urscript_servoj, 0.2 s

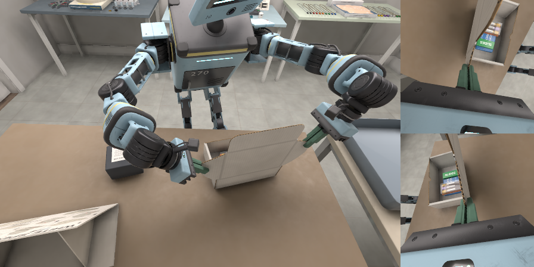R joints 120 32 -69 56 118 -85 -65, 667 -175 173, 0 70 -71, 100 0 0, 2. L joints 132 24 -81 51 110 -93 -59, 668 163 205, 0 -40 -92, -100 0 0, 2. Torso joints 311. Base. Camera 941 -268 667, -63 18 -76, 24 97 3
servoj([2.0860, 0.5607, -1.2098, 0.9762, 2.0539, -1.4824, -1.1366]) # right
rq_move(250) # right
servoj([2.3097, 0.4159, -1.4223, 0.8935, 1.9156, -1.6221, -1.0281]) # left
rq_move(251) # left
set_torso([0.311])
set_base([0.000, 0.000, 0.0000])

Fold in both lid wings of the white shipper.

servoj([2.0678, 0.6239, -1.2103, 1.1123, 2.0252, -1.3857, -1.0023]) # right
rq_move(255) # right
servoj([2.3077, 0.4603, -1.4237, 0.9954, 1.8998, -1.5719, -0.8863]) # left
rq_move(255) # left
set_base([0.000, 0.000, -0.0001])
